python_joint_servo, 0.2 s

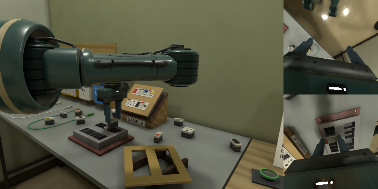R joints 87 79 -88 124 89 -89 -5, 357 -331 867, 0 0 -100, -77 64 0, 41. L joints 114 47 -82 128 -60 99 -95, 296 148 1028, 0 0 -100, 0 100 0, 110. Torso joints 307. Base. Camera -327 -431 1116, 97 -1 -22, -1 -100 0
right.servo_j([1.518, 1.374, -1.539, 2.158, 1.551, -1.556, -0.090])
right.gripper.move(0.041)
left.servo_j([1.998, 0.814, -1.428, 2.241, -1.049, 1.730, -1.649])
left.gripper.move(0.110)
torso.move(0.307)
base.move(0.000, 0.000, 0.000)

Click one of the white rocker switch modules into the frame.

right.servo_j([1.500, 1.363, -1.550, 2.154, 1.531, -1.544, -0.082])
right.gripper.move(0.031)
